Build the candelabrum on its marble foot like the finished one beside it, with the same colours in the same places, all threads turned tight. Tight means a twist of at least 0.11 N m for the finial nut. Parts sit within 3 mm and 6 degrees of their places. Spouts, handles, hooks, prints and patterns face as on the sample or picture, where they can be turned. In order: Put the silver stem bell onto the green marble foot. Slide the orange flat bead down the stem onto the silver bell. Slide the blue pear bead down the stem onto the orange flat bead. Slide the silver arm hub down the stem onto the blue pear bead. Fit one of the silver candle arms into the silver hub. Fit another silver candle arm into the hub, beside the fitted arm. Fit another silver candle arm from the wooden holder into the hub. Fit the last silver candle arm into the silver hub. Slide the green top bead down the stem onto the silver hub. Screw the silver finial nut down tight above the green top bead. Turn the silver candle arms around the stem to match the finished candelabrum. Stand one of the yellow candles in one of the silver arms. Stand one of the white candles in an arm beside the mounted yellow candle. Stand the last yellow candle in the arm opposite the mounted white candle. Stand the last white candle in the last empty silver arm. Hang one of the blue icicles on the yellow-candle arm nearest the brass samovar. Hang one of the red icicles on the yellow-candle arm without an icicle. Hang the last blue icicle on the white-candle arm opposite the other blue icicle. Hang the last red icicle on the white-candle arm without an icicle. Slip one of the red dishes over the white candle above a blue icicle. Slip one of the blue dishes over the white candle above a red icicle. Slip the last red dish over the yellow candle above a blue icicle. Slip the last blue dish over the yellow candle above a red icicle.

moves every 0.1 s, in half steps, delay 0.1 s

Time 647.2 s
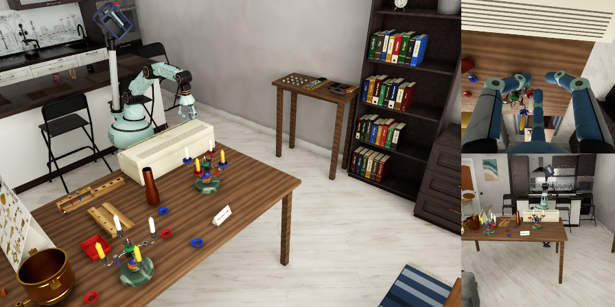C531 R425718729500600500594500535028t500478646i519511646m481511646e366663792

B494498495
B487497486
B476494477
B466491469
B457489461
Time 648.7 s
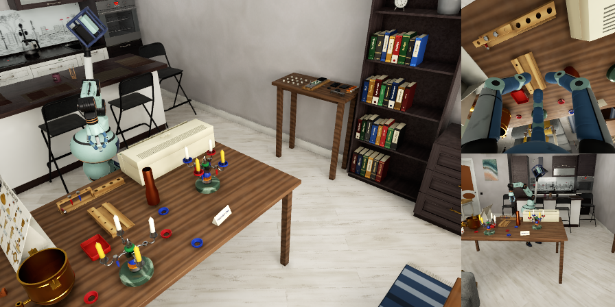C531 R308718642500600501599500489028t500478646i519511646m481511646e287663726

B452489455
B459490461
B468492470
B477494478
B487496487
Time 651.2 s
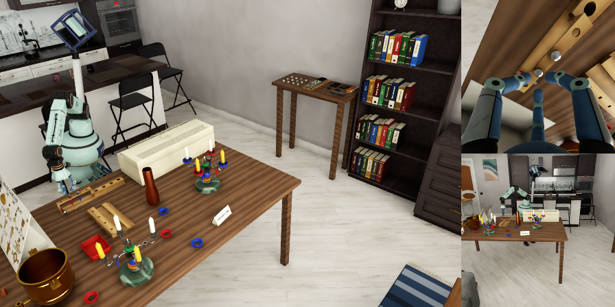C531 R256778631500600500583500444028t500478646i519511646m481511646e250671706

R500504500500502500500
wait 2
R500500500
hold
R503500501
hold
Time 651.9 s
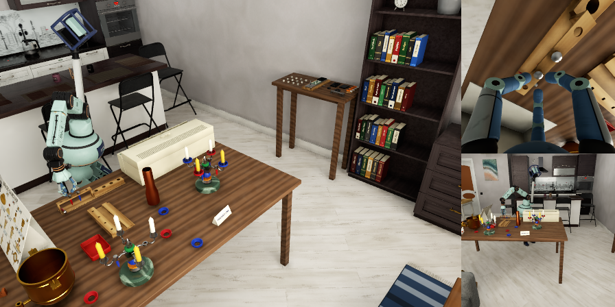C531 R256779631500600500582500443028t500478646i519511646m481511646e251672705

hold
hold
R497516502
R494530502
R496534500
R500526500
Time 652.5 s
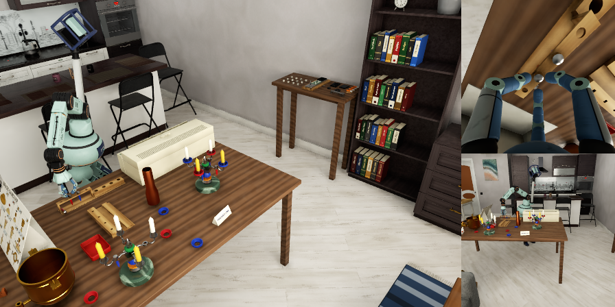C531 R256784632500600500582500443028t500478646i519511646m481511646e251675704

R500514500
hold
hold
Rt500504500i497498500m504498500
hold
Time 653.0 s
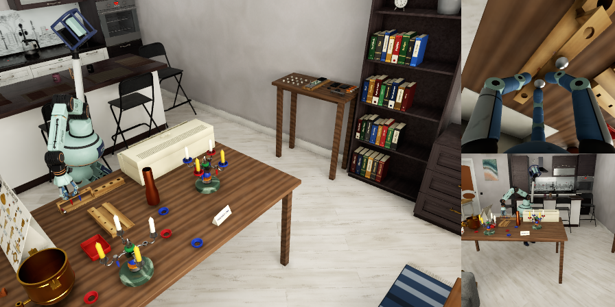C531 R255786631500600500582500443027t500478646i519511646m481511646e251676703

Rt500504500i497498500m504498500
Rt500504500i497498500m504498500
Rt500504500i497498500m504498500
Rt500504500i496498500m504497500
Rt500504500i500501500m499500500
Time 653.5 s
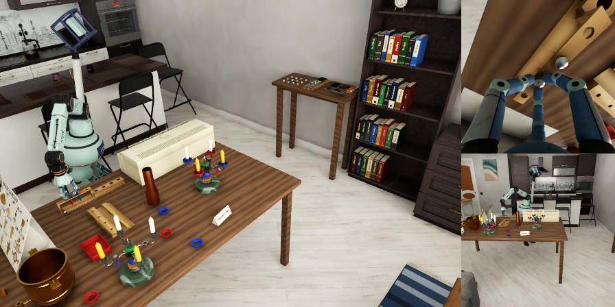C531 R255786631500600500582500443016t500485646i516508647m486508647e251676703

Rt500501499i497499498m503498498
Rt500506496i491495495m510494494
Rt500510495i485491492m517491491
Rt500512494i484491491m517491490
Rm516491491
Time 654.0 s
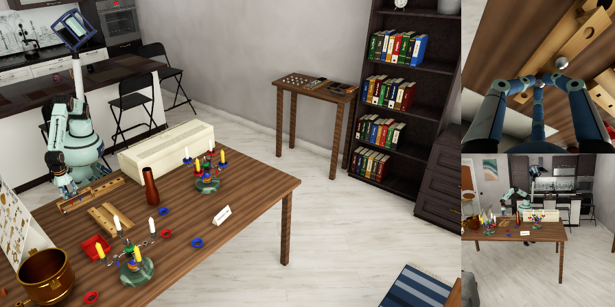C531 R256786631500600500582500443013t500487646i514507646m487507646e251676703

hold
hold
R500480500
R500458500
R500442500
R501434502
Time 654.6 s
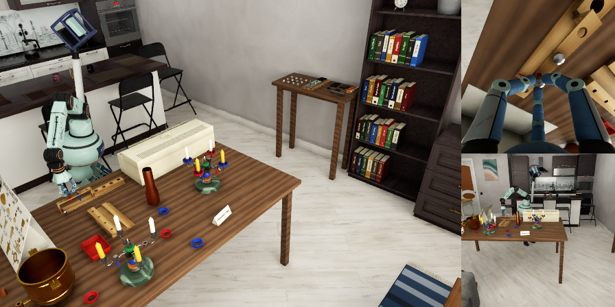C531 R255780631500600500582500443013t500487646i514507646m487507646e251673705

R505426504
R510426508500504500500
R520438513500516500500
R528454518500528500500
R533464522500536500500
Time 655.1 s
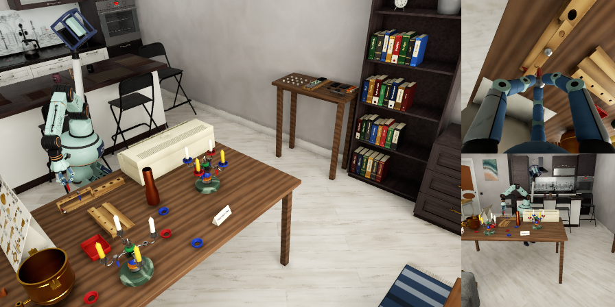C531 R259763634500600500577500436013t500487646i514507646m487507646e251664711

R533468526502536499500
R534470528502536499500
R536470527499536498500
R536470527500538500500
R538468526502538499500
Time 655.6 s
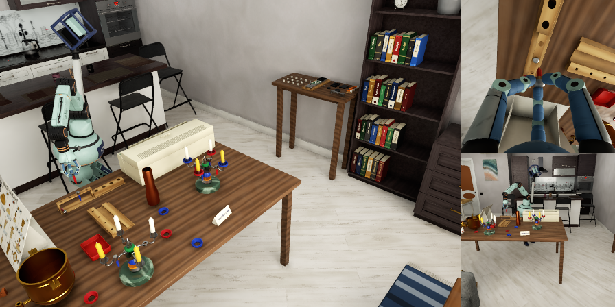C531 R268754641500600499551499414013t500487646i514507646m487507646e255657719

R537468524500536500500m516492491
R536470527500536500500
R534470528502536499500
R535470525502536499500
R535470525500536500500
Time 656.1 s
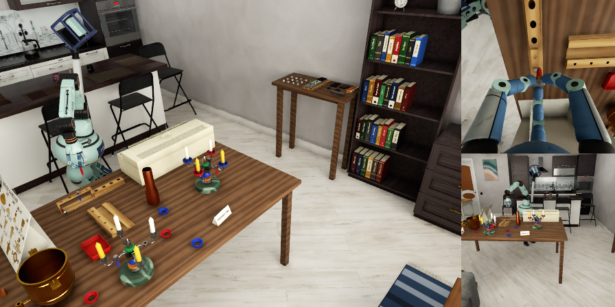C531 R277745648500600500518500402013t500487646i514507646m488507646e258652726

R536468527500536500500
R536468527499536498500
R536470527499536498500
R533472526502534499500
R531474523502532499500
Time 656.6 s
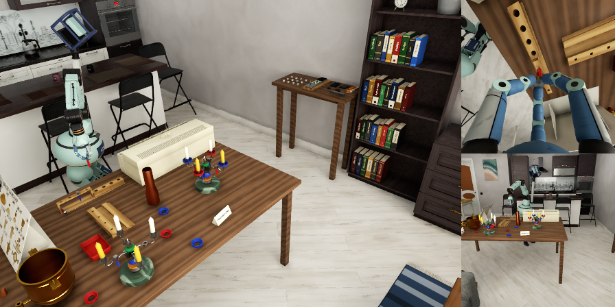C531 R287737656500600500485500401013t500487646i514507646m488507646e261648733

R524480515500524500500
R514486510500514500500
R506492506500508500500
hold
hold
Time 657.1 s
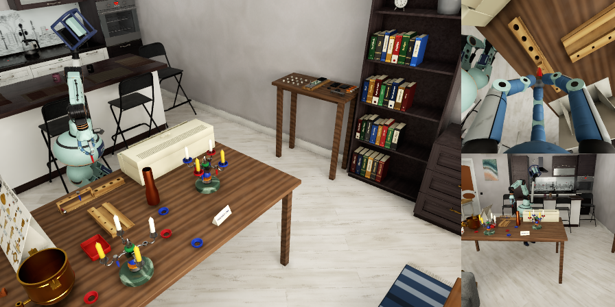C531 R291733659500600500468500405013t500487646i514507646m488507646e262646737

hold
B503501502
B509503508
B518506518
B528509527
B537512535
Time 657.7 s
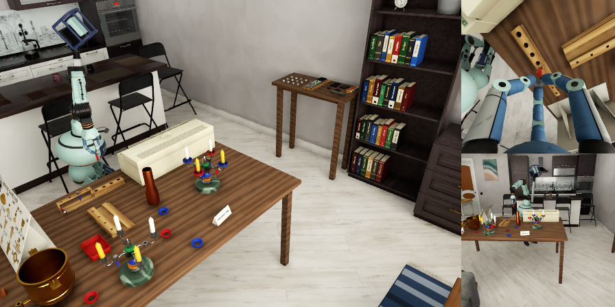C531 R300733663500600500472500404013t500487646i514507646m488507646e267646739

B545515543
B551518549
B556520554
R501500502 B561521558
Ri484493492m516493491 B563522561
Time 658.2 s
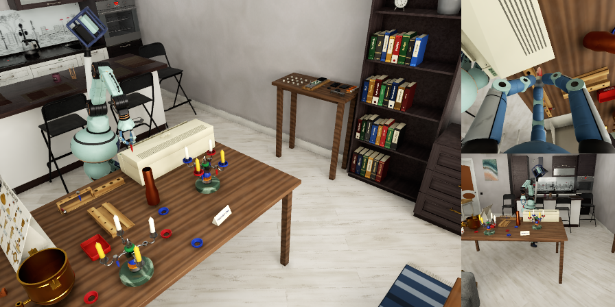C531 R347733688500600500490500401013t500487646i514507646m488507646e298646755

B564523563
B564524563
B562523560
B559521557
B555519553
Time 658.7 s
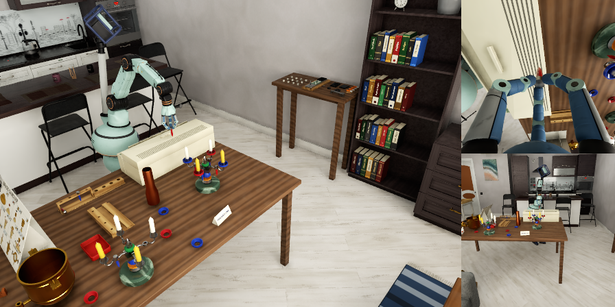C531 R399733733500600500513500401013t500487645i514508646m488508646e335646786

B550517548
B542515541
B534512533
B525508525
B517505516
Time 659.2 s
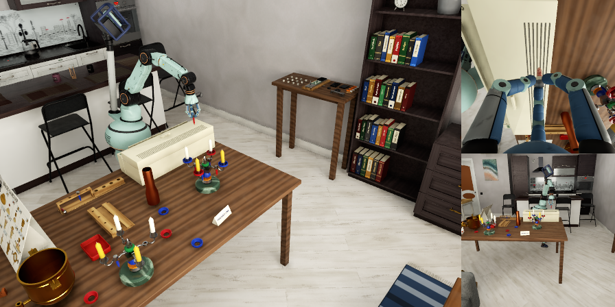C531 R428733771500600499529499404013t500487645i514508646m488508646e359646817

B507502507
B505501498
B511503491
B521505485
B530507479
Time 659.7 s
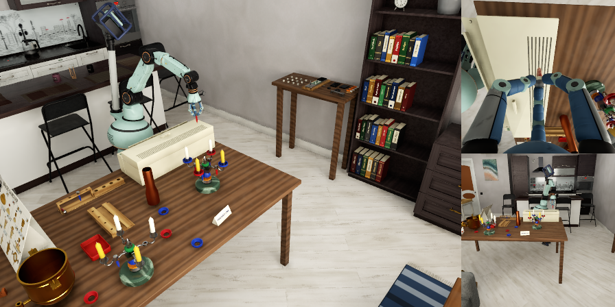C531 R430733773500600500529500404013t500487645i514508646m488508646e362646820

B539509473
B547511468
B553512463
B559513459
B563514456
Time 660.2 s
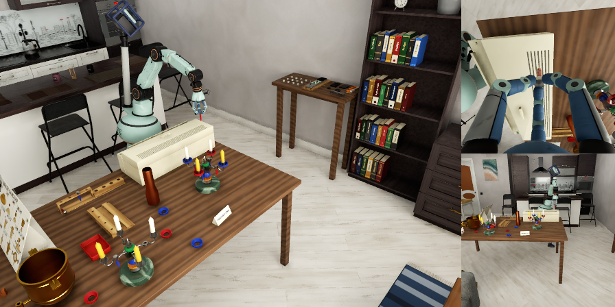C531 R437733780500600500517500402013t500487645i514508646m488508646e373646833

B566514454
B567514453
B568514452
B567514453
B566514454
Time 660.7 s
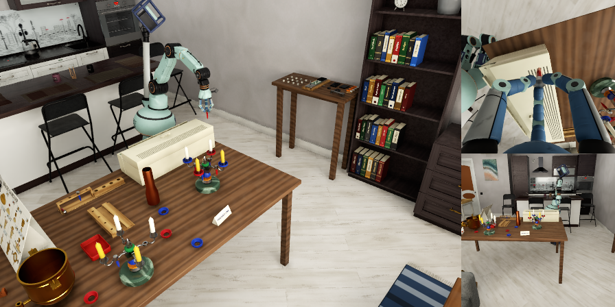C531 R449733787500600500500500400013t500487645i514508646m488508646e394646850

B562514456
B557513460
B552511463
B546510468
B538509473
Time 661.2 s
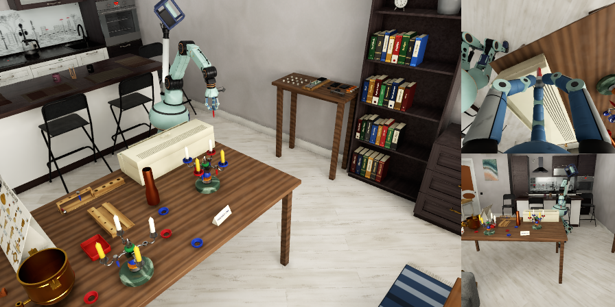C531 R460733792500600500484500401013t500487645i514508646m488508646e416646863

B529507479
B521505485
B512503492
R499500498
hold
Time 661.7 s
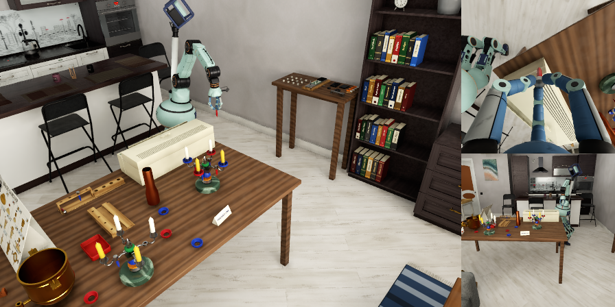C531 R465733793500600500479500402013t500487645i514508646m488508646e427646867

Ri483493491
hold
hold
hold
hold
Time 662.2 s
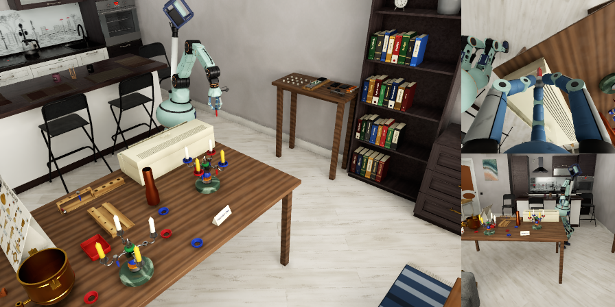C531 R464733793500600500479500402013t500487645i514508646m488508646e427646867

hold
B501500499
B505500497
B509499495
B513499492
B517499490
B521498487
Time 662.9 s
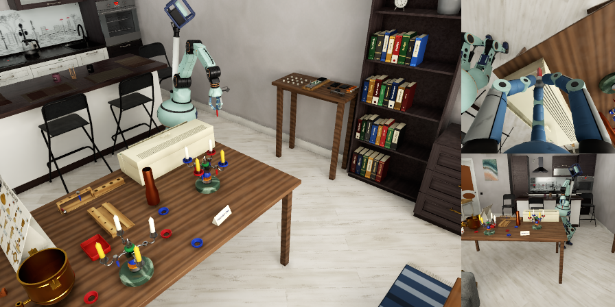C531 R466733792500600500477500403013t500487645i514508646m488508646e431646867

B525498484
B529497482
B532497480
B535497478
B539497476
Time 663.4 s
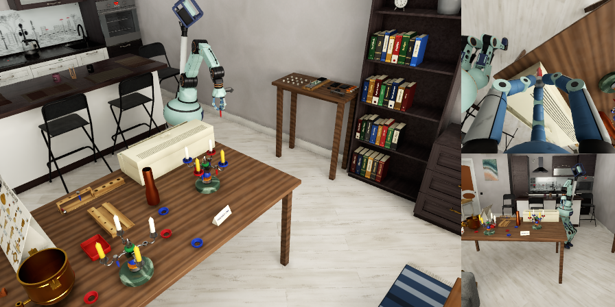C531 R472733789500600500471500404013t500487645i514508646m488508646e441646866

B543496474
B546495472
B549495470
B552495467
B554495466
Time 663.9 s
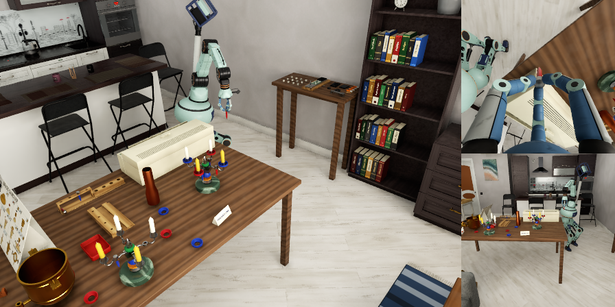C531 R483733784500600500462500408013t500487645i514508646m488508646e460646863

B557494464
B560494463
B563493461
B564493461
B566493459
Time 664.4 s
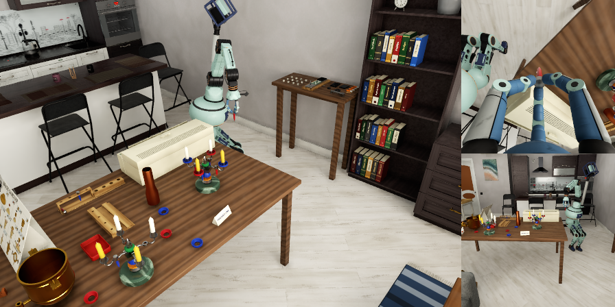C531 R499733773500600500448500414013t500487645i514508646m488508646e490646854

Rm517493492 B568493457
B571492456
B572492456
B573492455
B573492454
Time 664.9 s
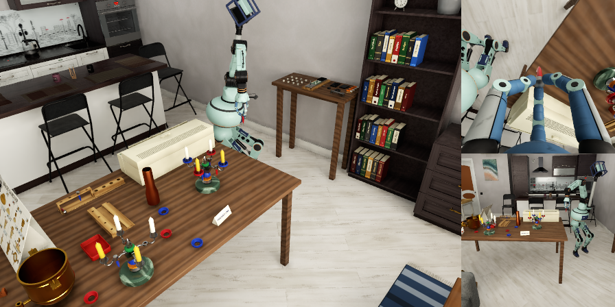C531 R512733761500600500436500423013t500488645i514508646m488508647e512646844

B574491454
B576491453
B576491453
B576491452
B576492453
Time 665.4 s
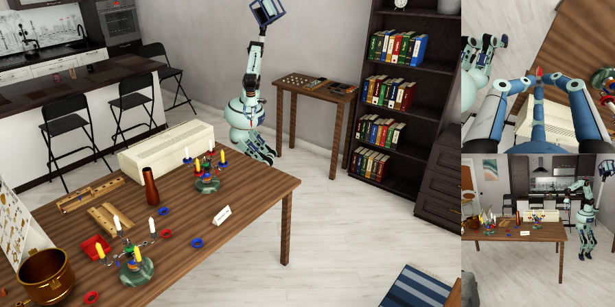C531 R524733743500600500424500435013t500488645i514508646m488508647e540646825

B576492453
Rt500510495m517493490 B576492453
B575491453
B573491455
B572492455
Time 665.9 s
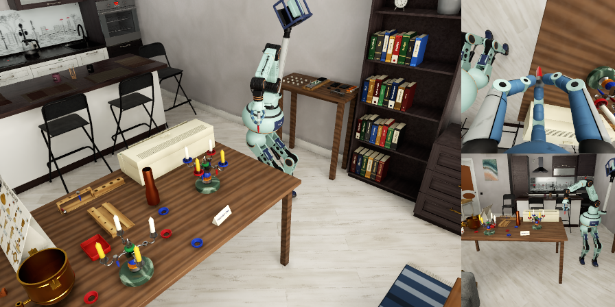C531 R534733724500600500413500450013t500488645i514508646m488508647e563646802

B570493456
B570493457
B569492458
B566492459
B563493460
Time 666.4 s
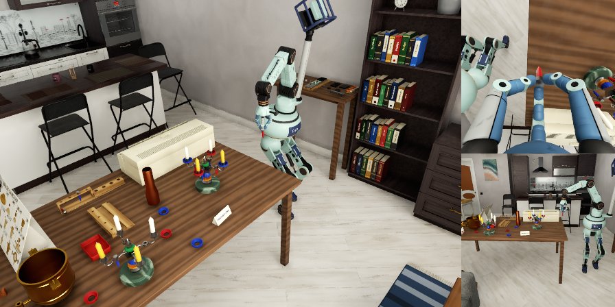C531 R540733705500600500406500465013t500488645i514508646m488508646e582646776

B561494462
B559494463
B557494465
B555495466
B552495468
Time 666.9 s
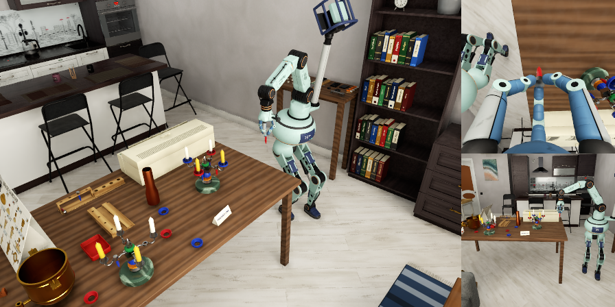C531 R542733687500600500402500479013t500488645i514508646m488508646e594646752

B548495470
B545496472
B541496474
B538496476
B534497479
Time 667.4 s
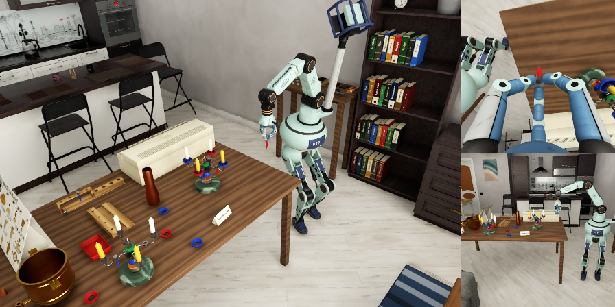C531 R542733674500600500401500490013t500488645i514508646m488508646e601646733

B531498481
B527498484
B524498486
B520498488
B516499490
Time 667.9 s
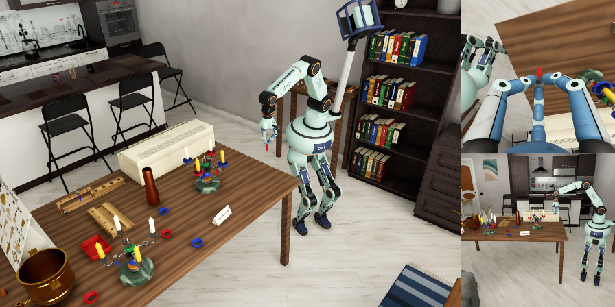C531 R542733665500600500400500497013t500488645i514508646m488508646e604646720

B511499493
B507500495
B503500498
hold
hold
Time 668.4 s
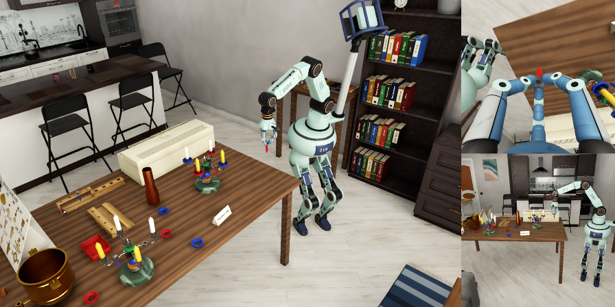C531 R541733663500600500400500499013t500488645i514508646m488508646e605646716

hold
Rt501509496m517492490 B502500498
B507501494
B513501488
B519502482
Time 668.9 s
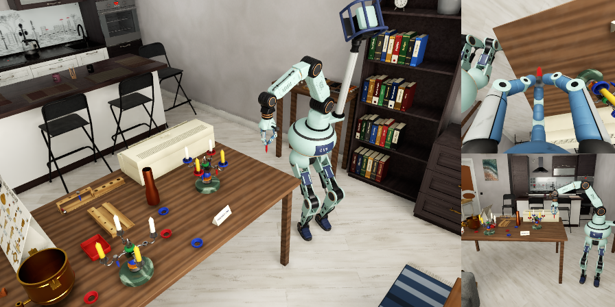C531 R541733663500600500400500500013t500487646i514508646m488508646e605646715

B526503476
B531503470
B536503465
B542503460
B547503456
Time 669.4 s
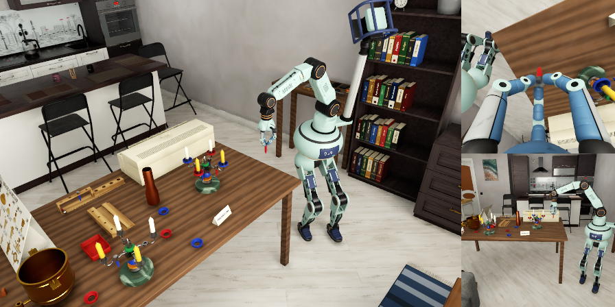C531 R539733660500600500400500509013t500487646i514508646m488508646e608646706

B551504451
B555504447
B560504443
B564504440
B566504437
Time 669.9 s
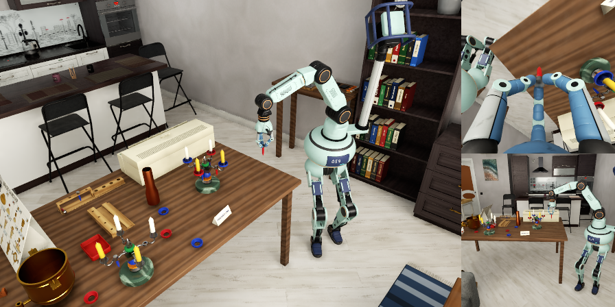C531 R535733655500600500404500528013t500487646i514508646m488508646e611646686

B568503435
B570503433
B572504431
B572504431
B573504430
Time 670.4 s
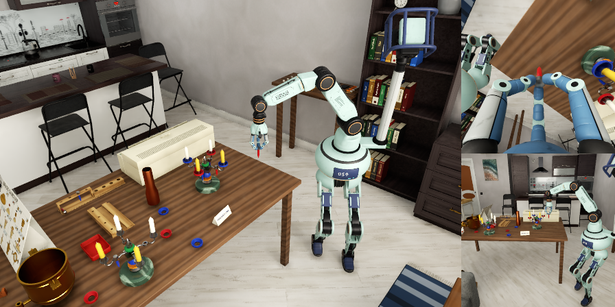C531 R528733649500600500414500551013t500487646i514508646m488508646e610646661

B574504430
B574504430
B573503431
B570503433
B568504435
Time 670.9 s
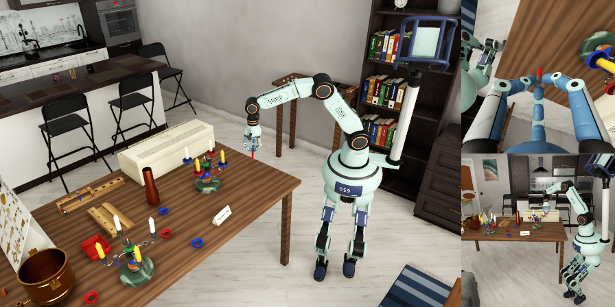C531 R519733645500600500430500572013t500487646i514508646m488508646e601646635

B566504436
B562504440
B559504443
B556504447
B552503451
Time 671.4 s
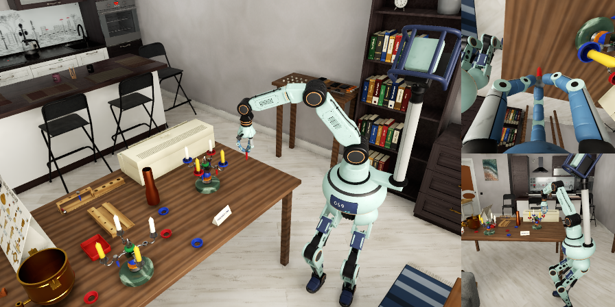C531 R511733644500600500449500586013t500487646i514508646m488508646e589646615

B547503455
B541503460
B537503465
B531503470
B526503475
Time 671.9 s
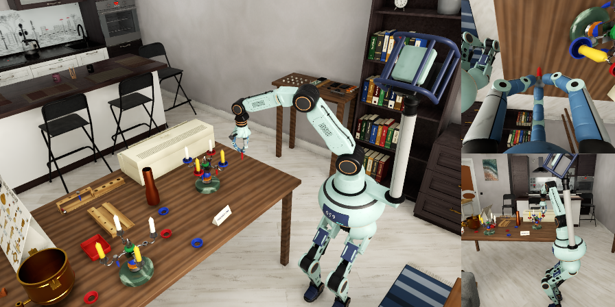C531 R505733644500600500464500593013t500487646i514508646m488508646e577646603

B520502481
B513501487
B507501493
B504500500
B508497510
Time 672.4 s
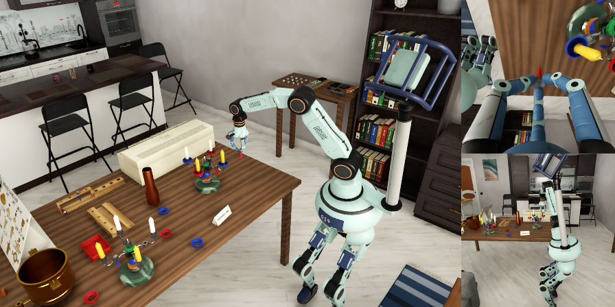C531 R502733645500600500470500595013t500487646i514508646m488508646e572646599

B517493520
B528489531
B539486541
B547484550
B554482558
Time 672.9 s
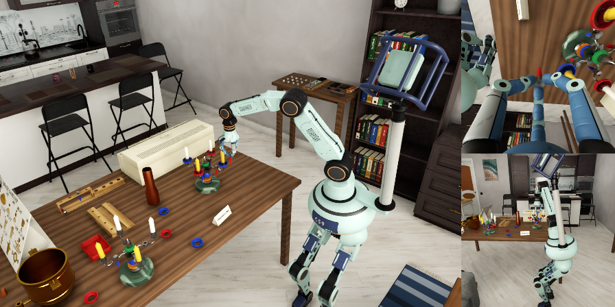C531 R486733631500600500461500592013t500487646i514508646m488508646e559646591

B558481563
B561480566
Rt501509495m518492489 B563479569
B563479569
B562480568
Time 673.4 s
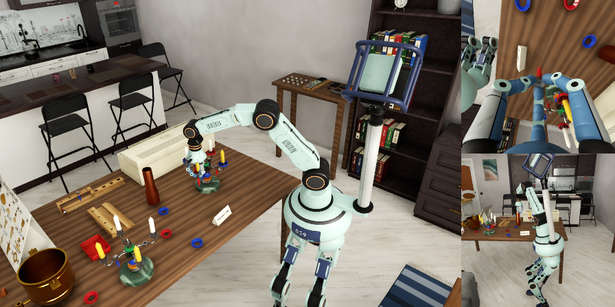C531 R446733583500600500441500580013t500487646i514508646m488508646e526646562

B558481564
B553482558
B547484551
B540486543
B531489534
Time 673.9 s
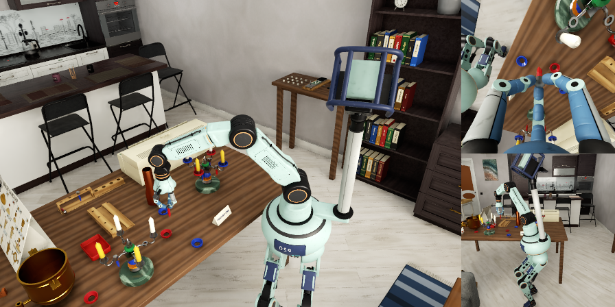C531 R419733530500600501424500565013t500487645i514508646m488508646e503646528

B520492523
B510496512
hold
hold
hold
